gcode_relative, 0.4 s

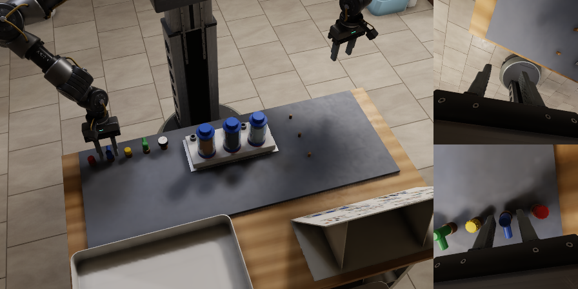R 421 -462 48, 31 -4 -95, -10 -99 1, 38. L 442 357 209, 0 0 -100, 10 -99 0, 50. Base. Camera 1322 -400 1200, -56 19 -81, 36 93 -3

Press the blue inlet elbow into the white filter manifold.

T1 G91 G1 X0.0 Y-0.1 Z-0.4 A0.0 B0.0 C0.0 S2.0
